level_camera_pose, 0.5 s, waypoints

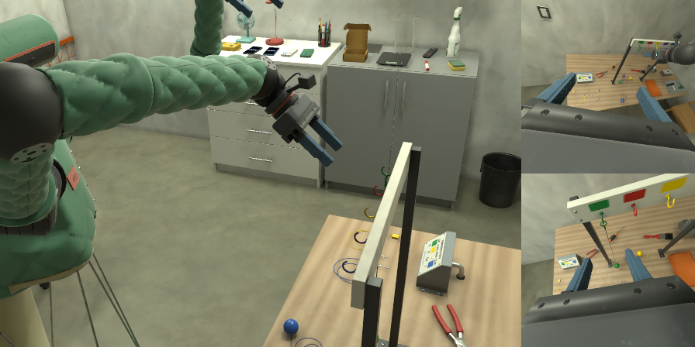R 119 483 918, 69 67 -28, -38 0 -93, 59. L -5 300 1382, 65 48 -59, -67 -1 -74, 110. Camera 1817, -2 50 87, 100 4 0
R530621479569567472462500407059 L499575595565548441433499426110

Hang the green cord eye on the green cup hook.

R530621480 L499575596565548441433499426110
